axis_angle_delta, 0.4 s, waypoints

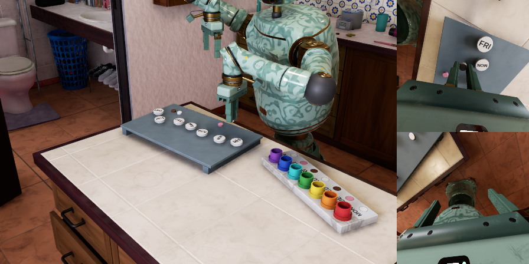R 355 -97 224, 0 0 -100, 0 -100 0, 110. L 429 277 104, 0 -1 -100, 84 55 -1, 18. Base. Camera 974 1478 701, -30 -84 -44, -94 34 -1

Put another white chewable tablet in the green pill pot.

right position: 0.0 0.0 0.0; rotation: -0.86 -0.50 -0.07 0.1
left position: -3.6 15.0 0.2; rotation: 0.85 0.51 0.10 0.4; gripper: 1.6
base: 0.0 0.0 0.0
